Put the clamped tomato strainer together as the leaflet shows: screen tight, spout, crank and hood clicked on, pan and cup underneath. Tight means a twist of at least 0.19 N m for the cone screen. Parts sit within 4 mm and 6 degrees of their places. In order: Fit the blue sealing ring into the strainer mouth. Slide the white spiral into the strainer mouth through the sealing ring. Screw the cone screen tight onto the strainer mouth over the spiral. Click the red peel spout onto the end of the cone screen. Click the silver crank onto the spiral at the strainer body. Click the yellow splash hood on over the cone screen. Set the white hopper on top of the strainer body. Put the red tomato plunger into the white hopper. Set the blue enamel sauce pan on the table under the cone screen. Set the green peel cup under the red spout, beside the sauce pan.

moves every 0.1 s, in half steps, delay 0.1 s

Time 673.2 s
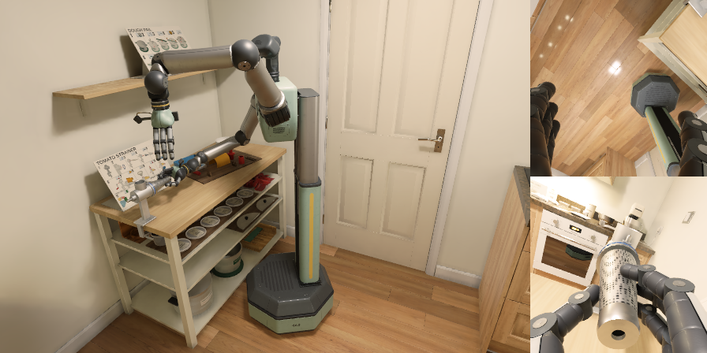C524 R357673647451499413425450543035t500473644i523511647m500525646r477513647e459651745 L410591535500600501490499599126t500576645i523426647m500426647r477426647e485514547

hold
hold
R501498502491500482500
R501498502483500468500
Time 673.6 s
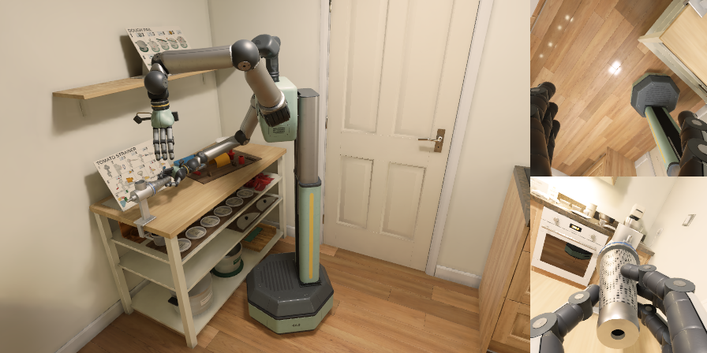C524 R358673647451499413422456544035t500473644i523510646m500525646r477514647e459651744 L410591535500600501490500599126t500576645i523426647m500426647r477426647e485514547

R501498502487500477500t500525491i500488495m500484495r500484493
Ri500492497r500482493
Ri500495498r500482492
hold
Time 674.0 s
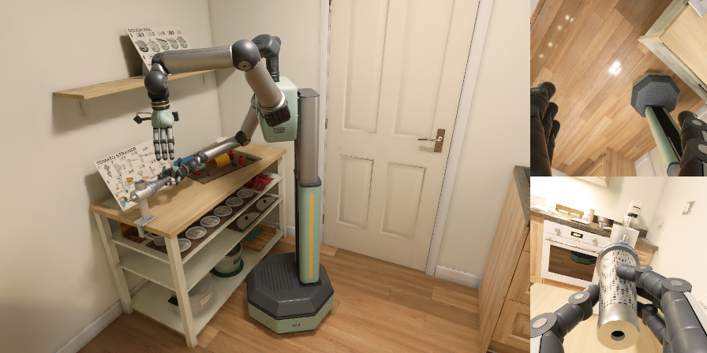C524 R358673647451499413419465546034t500473644i523507645m500525646r477515647e460652744 L410591535500600501490499599126t500576645i523426647m500426647r477426647e485515547

Rt500519493i500496498m500488496r500486494
Rt500507498i500499499m500496499r500495498
Rt500499500i500501500m500501500r500501500
hold
Rt500499500i500501500m500501500r500501500
Ri500502500r500501500
Rt500498500i500504500m500503500r500503500
Rt500493500i500512501m500507500r500509499
Rt500488500i500522501m500509500r500516499
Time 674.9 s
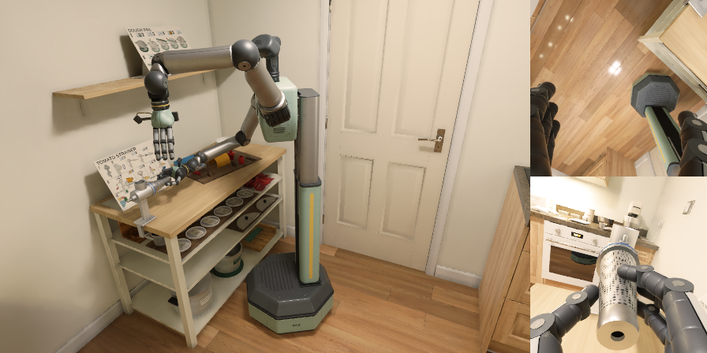C524 R357673647451499413418466546041t500470644i523510645m500529646r477518647e460652743 L410591535500600501490499599126t500576645i523426647m500426647r477426647e485515547

Rt500486500i500528500m500511500r500518499
Rt500491500i500521500m500507500r500513500
Rt500497500i500510500m500503500
R504498505i500502501r500502500
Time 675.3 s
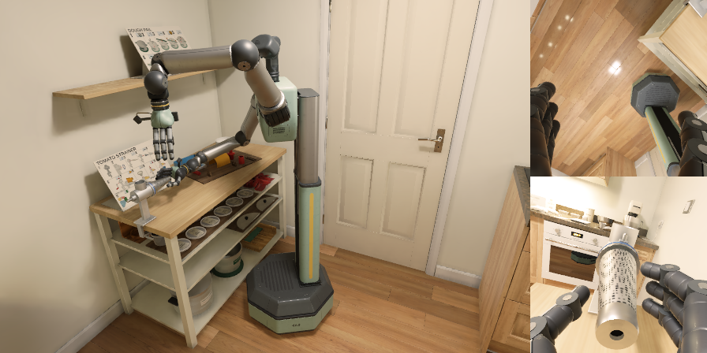C524 R357673647451499413418466546064t500457644i523537646m500539646r477536647e460652743 L410591535500600501490499599126t500576645i523426647m500426647r477426647e485514547

R511498517t500502501m500498500
R522500534t500503501
R534500560
R546500581500498500500t500503500
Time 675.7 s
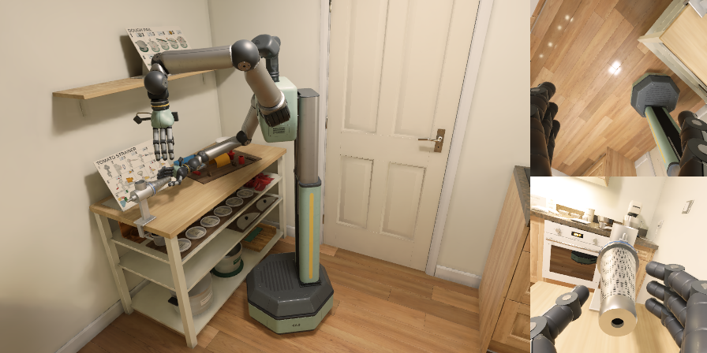C524 R360673652451499413418466546061t500459645i523537647m500538646r477537647e465652750 L410591535500600501490499599126t500576645i523426647m500426647r477426647e485515547

R555500593507490506500
R559502597515480511500t500501500
R559504597524472519500
R561506597530464523500
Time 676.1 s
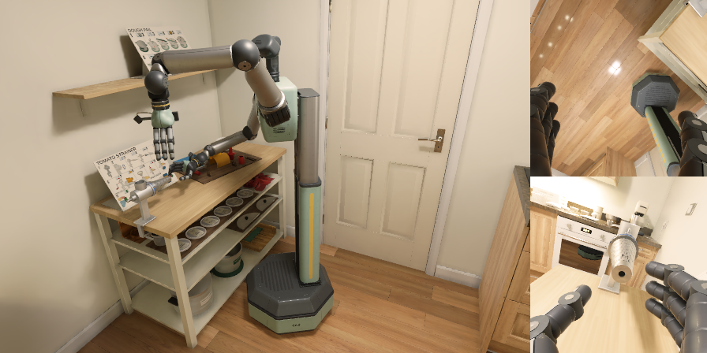C524 R373674672460505409416458535058t500461645i523537647m500537646r477537647e470644769 L410591535500600501490499599126t500576645i523426647m500426647r477426647e485515547

R560506595533460524500
R560502595533460526500
R562502596533460526500
R564504593533460524500
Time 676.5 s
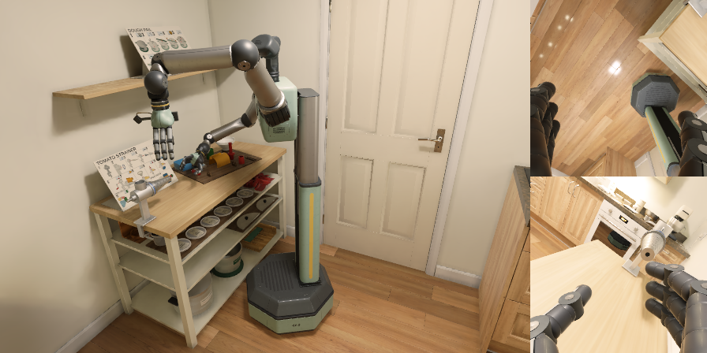C524 R386676693484523404422438499058t500461645i523537647m500537646r477537647e467626785 L410591536501600501490500599126t500576645i523426647m500426647r477426647e485514547

R562502594535460525500
R561502592535460525500
R563502592535458523500
R563504592535460523500
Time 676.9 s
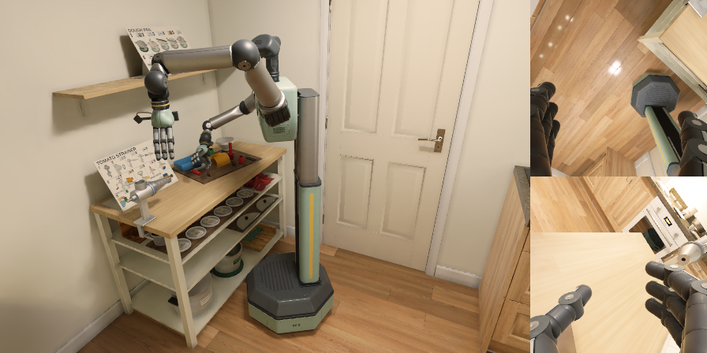C524 R400677713504547412440430460058t500461645i523537647m500537646r477537647e466609794 L410591536500600500490500599126t500576645i523426647m500426647r477426647e485515547

R563502592533460526500
R565502591533460526500
R566502588535460523500
R565504586535460523500
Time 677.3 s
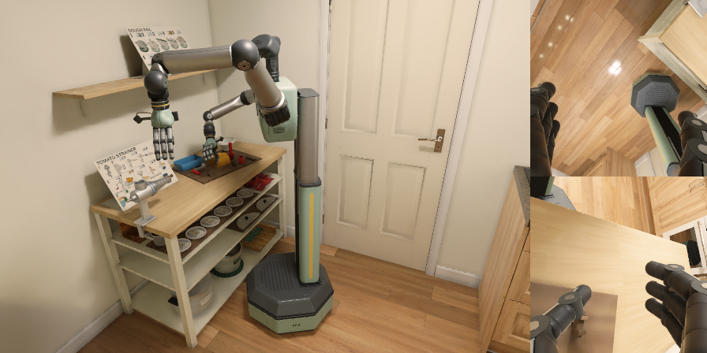C524 R414679733516569430469436430058t500461645i523537647m500537646r477537647e470596800 L410591536500600500490500599126t500576645i523426647m500426647r477426647e485514547

R563504587535460523500
R563504587535462523500
R566504588535462525500
R567504586533462524500
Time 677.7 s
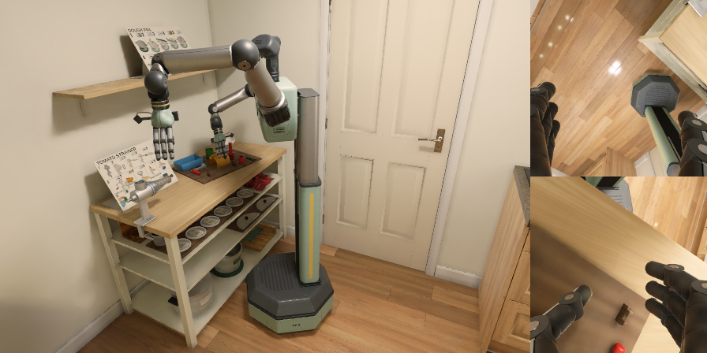C524 R428681753519588456503455411058t500461645i523537647m500537646r477537647e480583805 L410591536501600500490500599126t500576645i523426647m500426647r477426647e485515547

R570504587533462524500
R567504586535462523500
R563504581532464522500e551432500
R554504569528470522500e547440495
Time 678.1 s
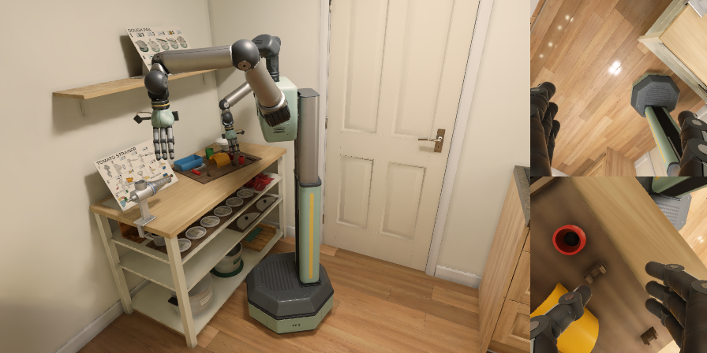C524 R442683773510598485536483408058t500461645i523537647m500537646r477537647e492567806 L410591536500600500490500599126t500576645i523426647m500426647r477426647e485514547

R541502551521478516500e536454495
R527500532514486509500
R513500517
R506500504501498502500
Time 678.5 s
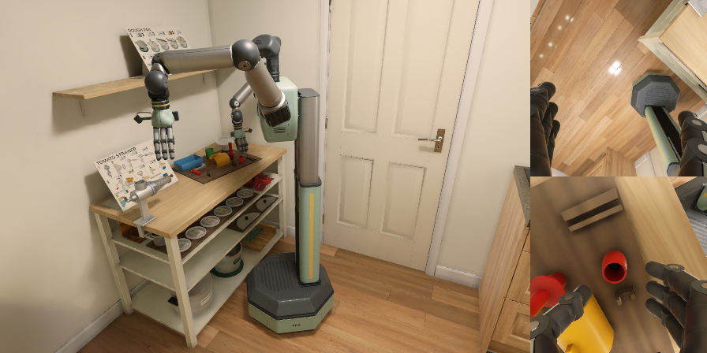C524 R450683784501600500550500414058t500461645i523537647m500537646r477537647e498559805 L410591536500600500490500599126t500576645i523426647m500426647r477426647e484515547

hold
hold
hold
hold
hold
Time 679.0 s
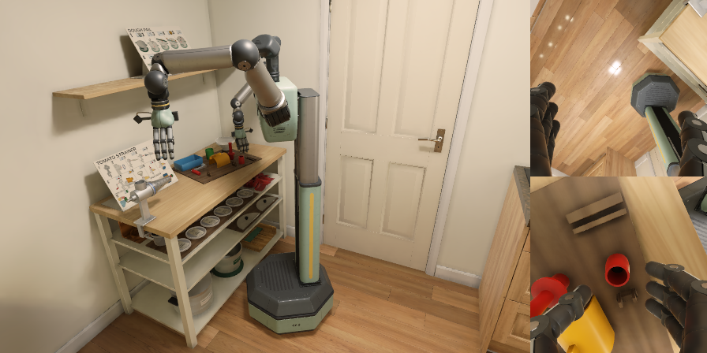C524 R450683784501600500551500414058t500461645i523537647m500537646r477537647e498559805 L410591536500600500490500599126t500576645i523426647m500426647r477426647e485515547

R501500497
hold
hold
hold
R499514498
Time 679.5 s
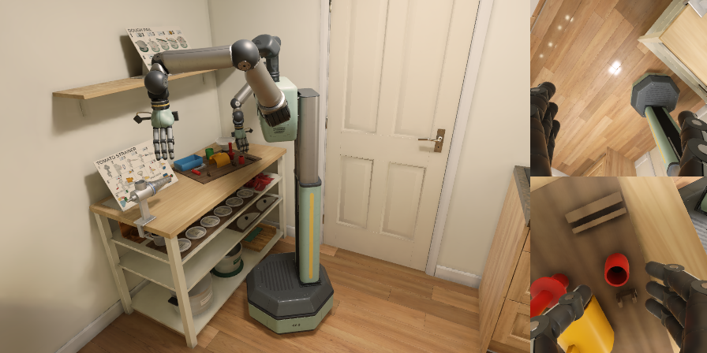C524 R450684784501600500551500414058t500461645i523537647m500537646r477537647e498559805 L410591536500600500490500599126t500576645i523426647m500426647r477426647e485515547

R497534499
R500554500
R501564502
R502554499
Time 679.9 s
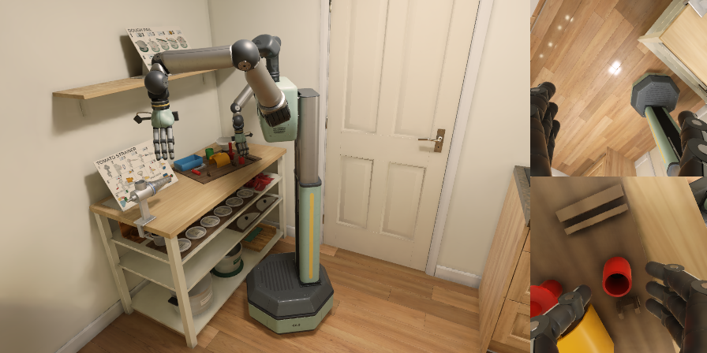C524 R449695784501600500551499414058t500461645i523537647m500537646r477537647e493567806 L410591536500600500490500599126t500576645i523426647m500426647r477426647e485515547

R504536499
R504518499
R502504499503500501500
hold
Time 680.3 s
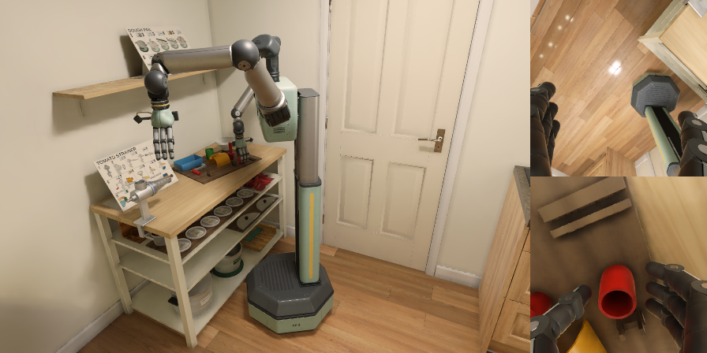C524 R449700784500600500551500414058t500461645i523537647m500537646r477537647e491570806 L410591536500600500490500599126t500576645i523426647m500426647r477426647e485515547

hold
Rt500502500i500498500m500498500r500498500
Rt500505500i500495500m500495500r500495500
Ri500495500
Rt500505500i500495500m500495500r500495500
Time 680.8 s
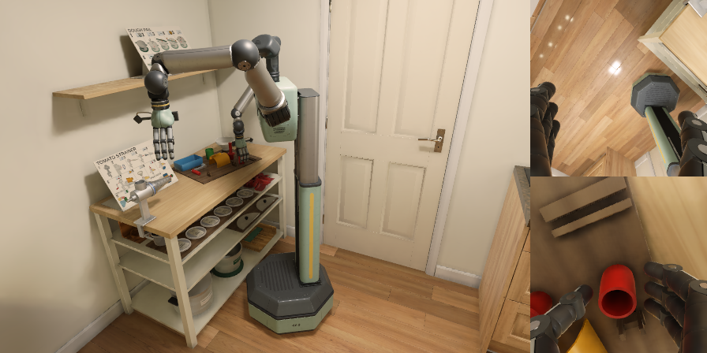C524 R449700784500600501551500414052t500464645i523533647m500534647r477533647e491570806 L410591536500600500490500599126t500576645i523426647m500426647r477426647e485515547

Rt500505500i500495500m500495500r500495500
Rt500505500i500495500m500495500r500495500
Rt500505500i500495500m500495500r500495500
Rt500506500i500495500m500495500r500495500
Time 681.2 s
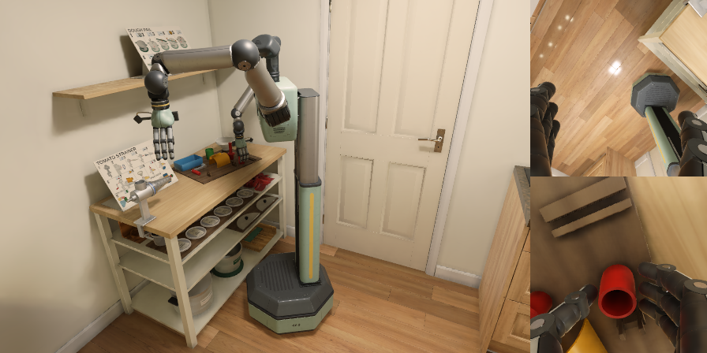C524 R449700784500600501551500414041t500469645i523528647m500528647r477528647e491570806 L410591536500600500490500599126t500576645i523426647m500426647r477426647e485515547

Rt500506500i500495500m500495500r500495500
Rt500506500i500495500m500495500r500495500
Rt500501500i500495500m500499500r500495500
Ri500495500m500500499r500495500
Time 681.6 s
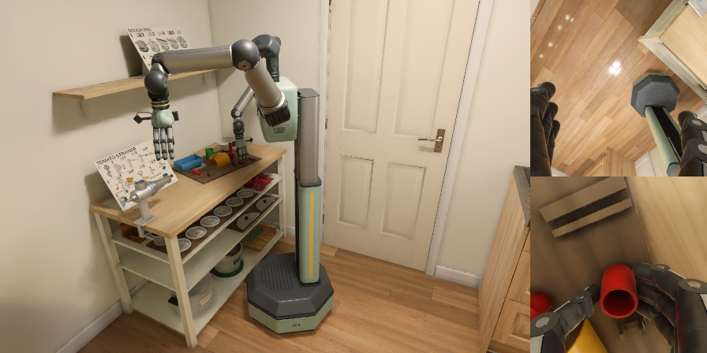C524 R449700784500600501551500414035t500473646i523522647m500526647r477522647e491570806 L410591536500600500490500599126t500576645i523426647m500426647r477426647e485515547

Ri500495500r500495500
Ri500495500r500495500
Ri500495500m500500501r500495500
Ri500495500r500495500
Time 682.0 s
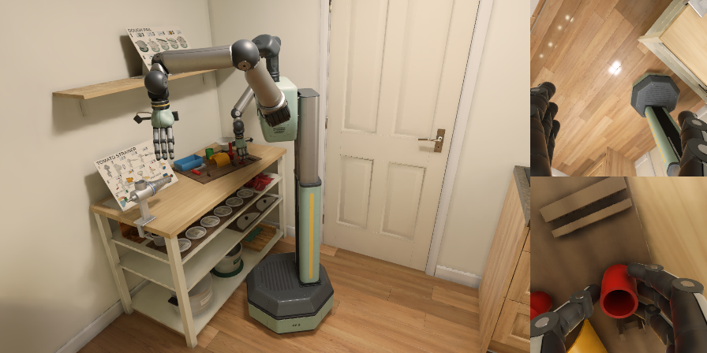C524 R449700784500600501551500414037t500473645i523516647m500527646r477516647e491570806 L410591536500600500490500599126t500576645i523426647m500426647r477426647e485515547

Ri500494500r500495500
Ri500494500r500499500
Ri500494499m500500499
Ri500494499r500501499
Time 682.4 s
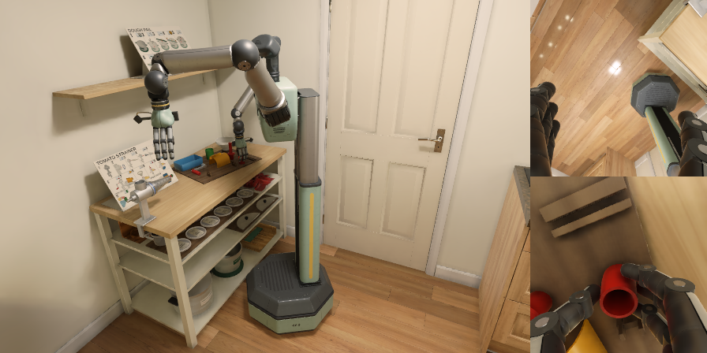C524 R449700784500600501551500414037t500472646i523510647m500527647r477515647e491570806 L410591536500600500490500599126t500576645i523426647m500426647r477426647e485515547

Ri500494499
Rt500502499i500499500m500499500r500498500
Rt500514496i500494497m500493499r500493498
Rt500526490i500489494m500487497r500487495
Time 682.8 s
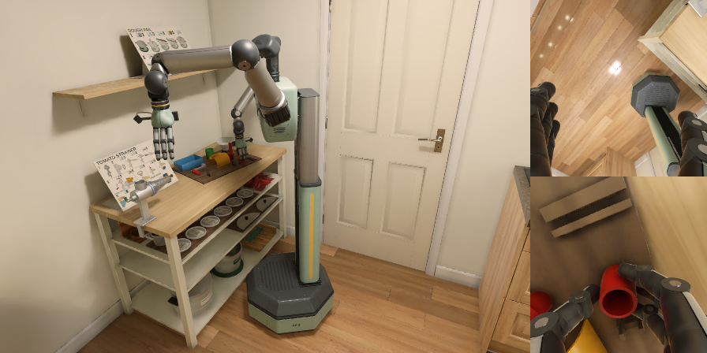C524 R449700784500600501551500414035t500473645i523508647m500526646r477514647e491570806 L410591536500600500490500599126t500576645i523426647m500426647r477426647e485515547

Rt500532485i500484492m500483495r500483493
Rt500525490i500487494m500486496r500487495
Rt500520492i500489495m500488497r500489496
hold
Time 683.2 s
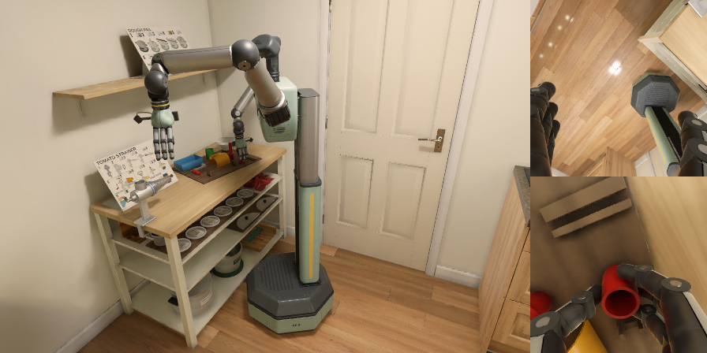C524 R449700784500600501551500414032t500476644i523508646m500526646r477513646e491570806 L410591536500600500490500599126t500576645i523426647m500426647r477426647e485515547

hold
R502480499
R499458496497502499500
R486438480490508495500
R471430458481516490500
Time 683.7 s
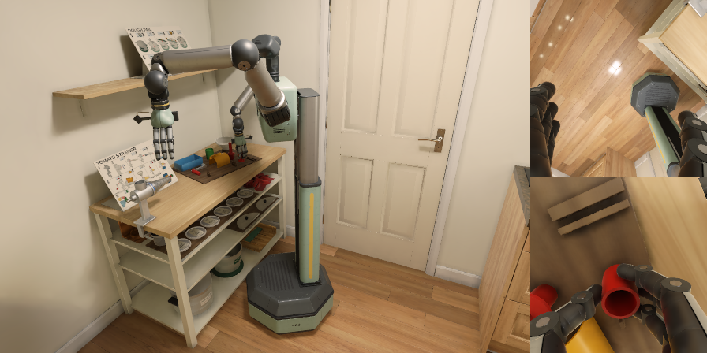C524 R448692782502600497548496412032t500476644i523508646m500526647r477513646e493566806 L410591536500600500490500599126t500576645i523426647m500426647r477426647e485515547

R453448439472528483500t500522492m500486496r500488495
R443474423464534479500t500525490i500487494m500484495r500486494
R435486415461538476500t500527488i500486493m500483494r500485493
R437490415461538476500t500529487i500485493m500482494r500484493
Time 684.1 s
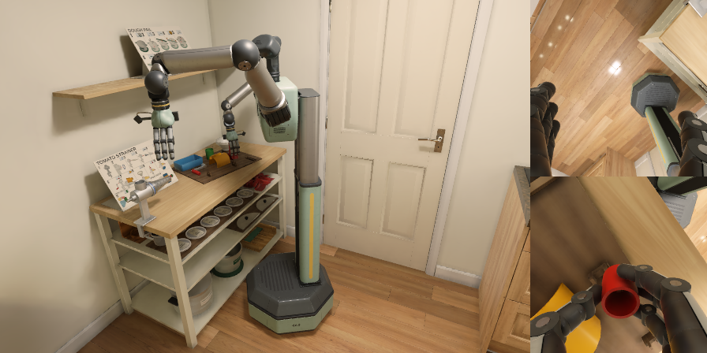C524 R436684765512595471524469408032t500476644i523507646m500525646r477513646e486575806 L410591536500600500490500599126t500576645i523426647m500426647r477426647e484515547

R440492416459538477500t500527489i500487494m500484495r500485494
R442492415460538479500t500527488i500486494m500483495
R442490415462536478500t500529487i500485493m500482494r500484493
R441490413462536478500
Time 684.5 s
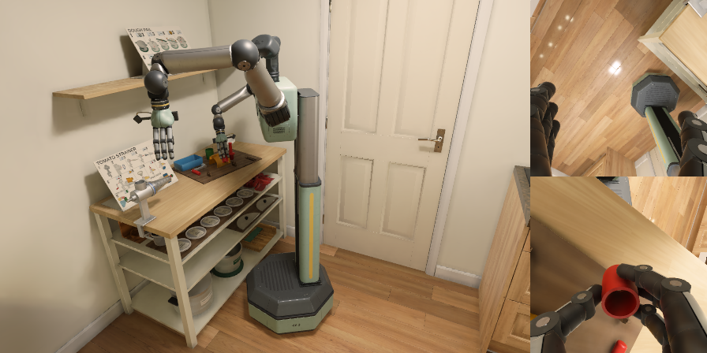C524 R422682746515579440491441420032t500476644i523507646m500525646r477513646e476588803 L410591536500600500490500599126t500576645i523426647m500426647r477426647e485515547

R441492413460538479500i500486493
R442494415460538479500
R442494415462538478500e476546481
R443494413462540478500e487550482
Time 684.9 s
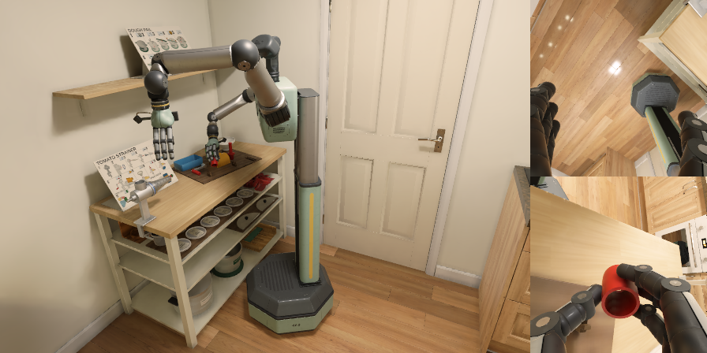C524 R409680727506555416459425448032t500476644i523507646m500525646r477513646e470599799 L410591536500600500490500599126t500576645i523426647m500426647r477426647e485515547

R443490413460540479500
R445492412460538479500
R444492410460538479500
R445494412462540478500
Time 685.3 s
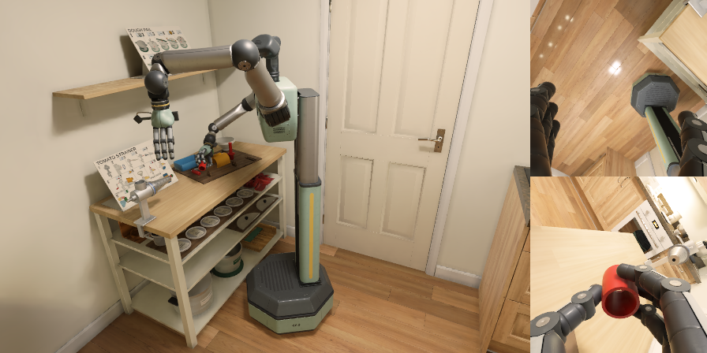C524 R395677707488527405436424486032t500476644i523507646m500525646r477513646e470614793 L410591536500600500490500599126t500576645i523426647m500426647r477426647e485515547

R444494410462540478500
R444492410462540478500
R448490415462540480500
R453492422467536481500
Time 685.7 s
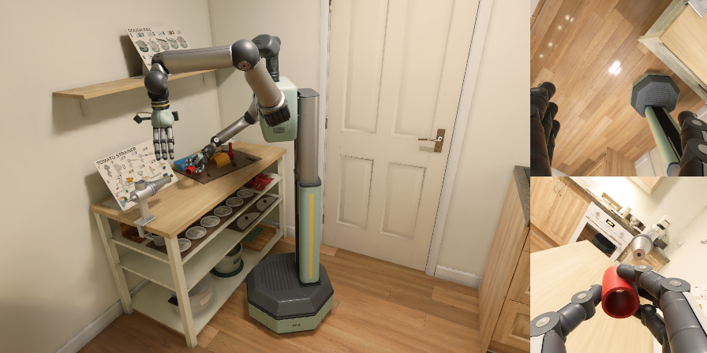C524 R382675688463503407426438527032t500476644i523507646m500525646r477513646e475635781 L410591536500600500490500599126t500576645i523426647m500426647r477426647e485515547

R464494441475528486500
R476494460484520491500
R489496483492510497500t500526489i500487494m500483495r500485494
Rt500520493i500491496m500486496r500489496
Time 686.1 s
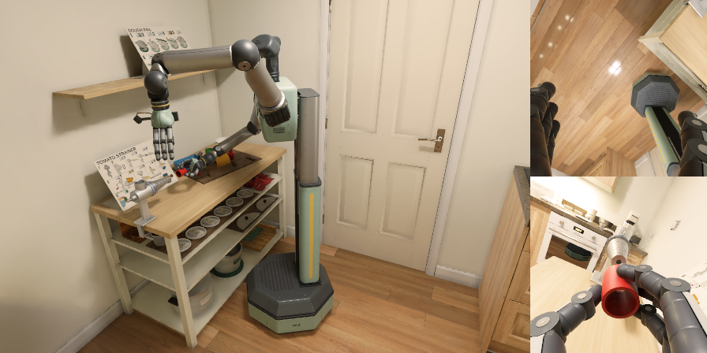C524 R376674678450494413427449546032t500476644i523507646m500525646r477513646e477644771 L410591535500600501490499599126t500576645i523426647m500426647r477426647e485515547

R503500501m500487496
hold
R501498497
R494498485
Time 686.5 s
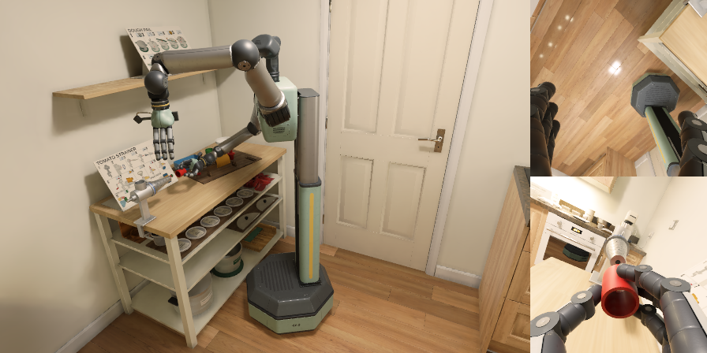C524 R376674678450494414427449546032t500475644i523507646m500525646r477513646e477644771 L410591536500600500490500599126t500576645i523426647m500426647r477426647e485515547

R485498472502502499500
R477496457
R473496446503500501500
R476498454
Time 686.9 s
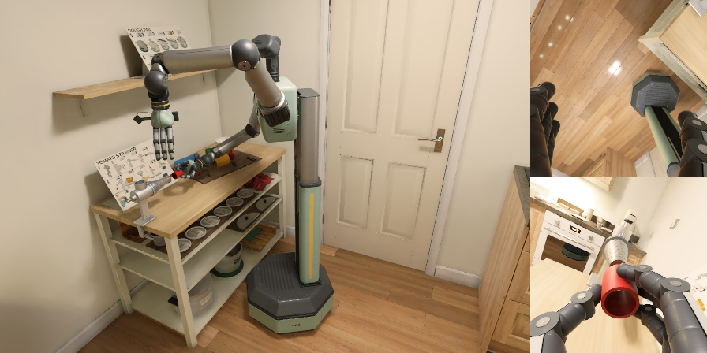C524 R371674669449495414427449546032t500475644i523507646m500525646r477513646e472647765 L410591535500600500490500599126t500576645i523426647m500426647r477426647e485515547

R484496470t500522492m500486496r500488495
R494498485t500521492e484500491
Rt500520493m500487496r500489496
hold
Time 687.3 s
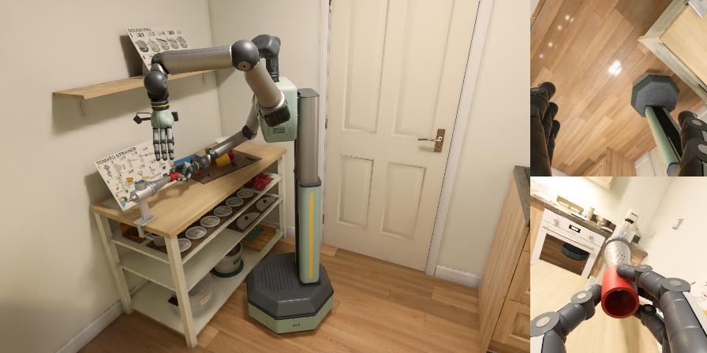C524 R368674665449495414427448546032t500475644i523507646m500525646r477513646e469648762 L410591535500600501490499599126t500576645i523426647m500426647r477426647e485515547

hold
hold
hold
R501498502
R501498504
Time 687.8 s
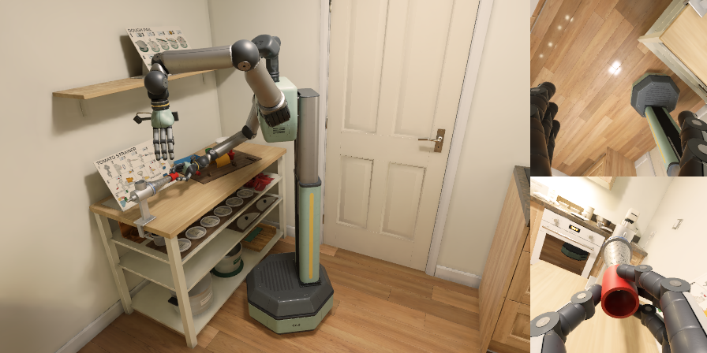C524 R368674665449495414427449546032t500475644i523507646m500525646r477512646e469648762 L410591535500600501490499599126t500576645i523426647m500426647r477426647e485515547

hold
hold
hold
R501498497
R498498494
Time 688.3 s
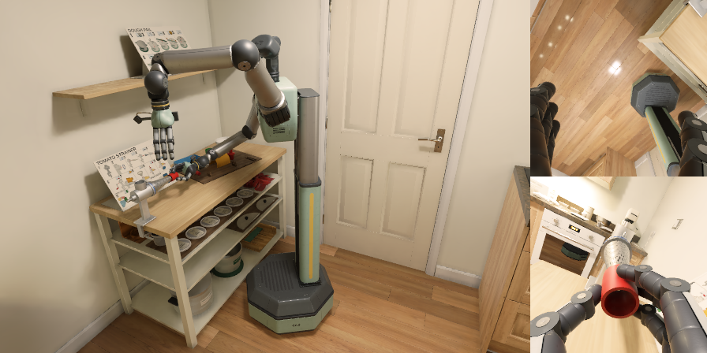C524 R368674665449495414427448546032t500475644i523507646m500525646r477512646e469648762 L410591535500600501490500599126t500576645i523426647m500426647r477426647e485515547

R497498493
R496498491
R496498491
R496498491
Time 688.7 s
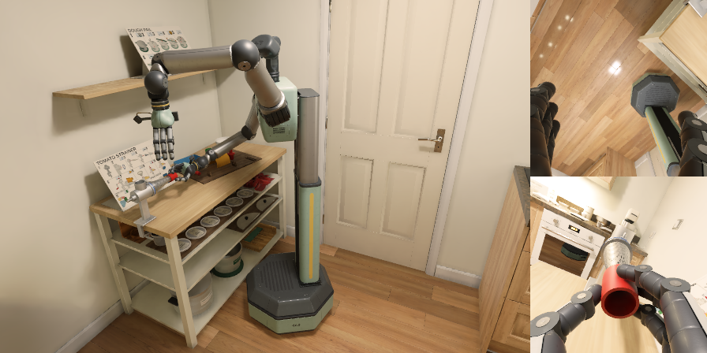C524 R367674663449495414427449546032t500475644i523507646m500525646r477513646e468648760 L410591535500600501490500599126t500576645i523426647m500426647r477426647e485515547

R496498491
R496498491i500492497m500486496r500489495
R498500494
R501500502t500525490i500490495m500484494r500486494
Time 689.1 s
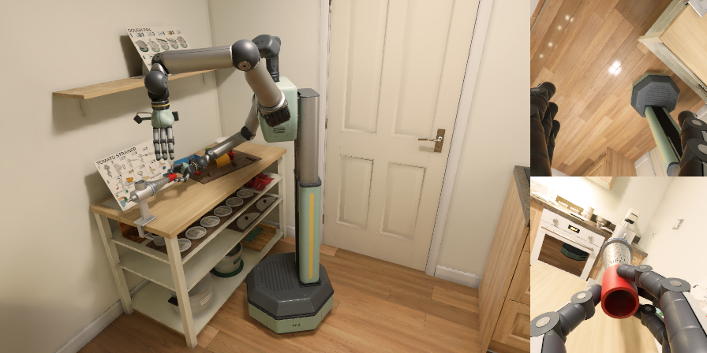C524 R366674662449495414427448546032t500475644i523507646m500525646r477512646e467648759 L410591536500600500490500599126t500576645i523426647m500426647r477426647e485515547

Ri500489495
hold
Rm500484495
hold
hold
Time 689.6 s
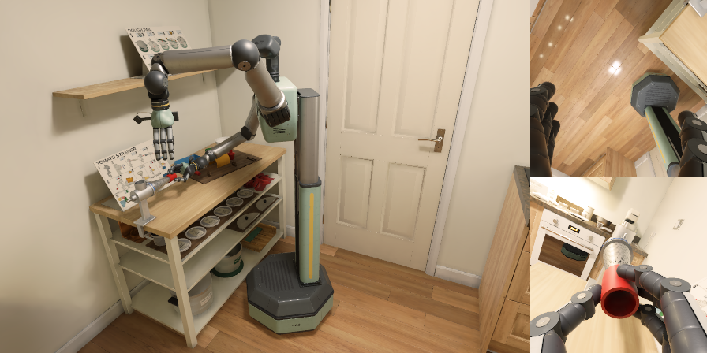C524 R366674662449495414427449546032t500475644i523507646m500525646r477512646e467648759 L410591535500600500490500599126t500576645i523426647m500426647r477426647e485515547

Rt500529487i500487494m500482494r500484493
R498500494
R496500491502498499500
R495500487
R492500484
R490500480
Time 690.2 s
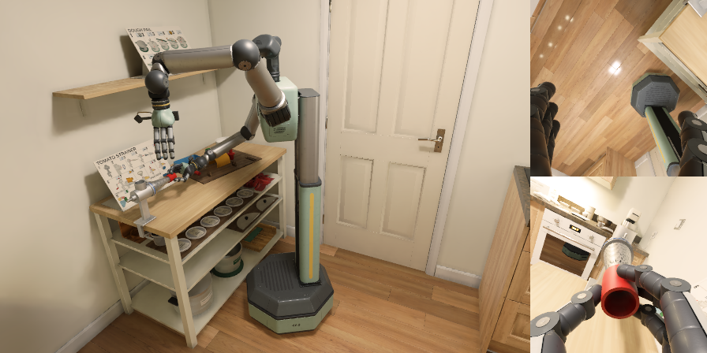C524 R366674662450496413427448545032t500476644i523507646m500525646r477512646e466648759 L410591536500600500490500599126t500576645i523426647m500426647r477426647e484515547

R490500480t500530487i500485493m500484496r500485494
hold
hold
hold
hold
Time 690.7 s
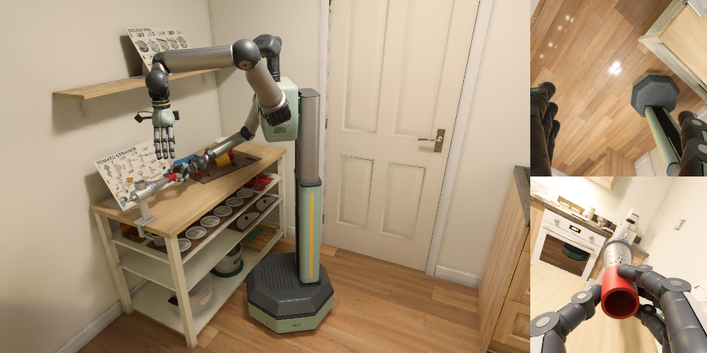C524 R366673661450495413427448545032t500476644i523507646m500525646r477512646e466648759 L410591536500600500490500599126t500576645i523426647m500426647r477426647e484515548

R492500486
R496500489
R497502493
R499502496
R502500499
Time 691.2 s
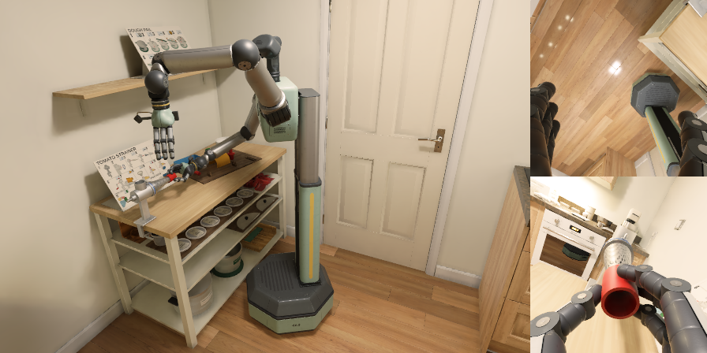C524 R366673661450495413427448545032t500476644i523508646m500525646r477512646e466648759 L410591536500600500490500599126t500576645i523426647m500426647r477426647e484515547

R503500501
R504500505
R505502507
hold
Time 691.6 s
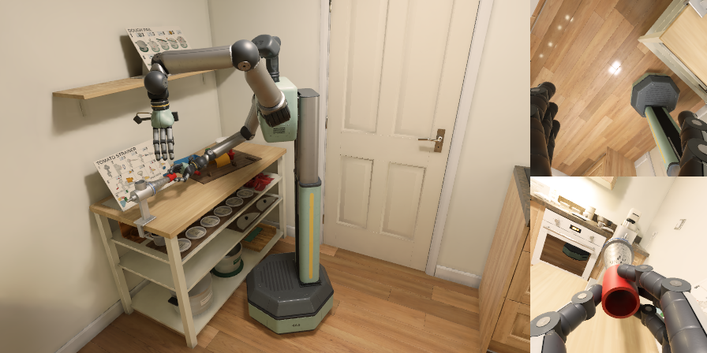C524 R366673661450496413427448545032t500476644i523508646m500526646r477513646e467648760 L410591535500600501490499599126t500576645i523426647m500426647r477426647e485515547

R505500507
hold
hold
R503498503
hold
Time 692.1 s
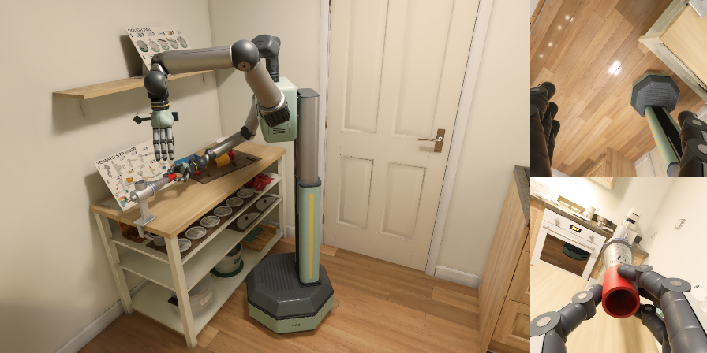C524 R366673661450496414427448545032t500477644i523508646m500526646r477513646e467648760 L410591535500600501490499599126t500576645i523426647m500426647r477426647e485515547

hold
hold
R503498501500500500500
hold
